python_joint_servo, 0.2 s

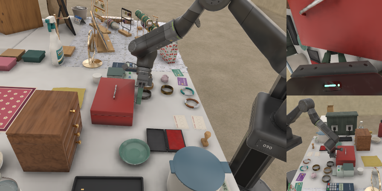R joints 88 70 56 35 69 -43, 151 -588 797, 53 18 -83, -72 -41 -56, 22. Torso joints 492. Camera 779 -267 1347, -73 -35 -59, -48 87 8
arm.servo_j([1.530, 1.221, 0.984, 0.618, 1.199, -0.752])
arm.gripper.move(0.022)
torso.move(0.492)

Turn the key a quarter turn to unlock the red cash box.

arm.servo_j([1.479, 1.169, 1.069, 0.509, 1.045, -0.693])
arm.gripper.move(0.000)
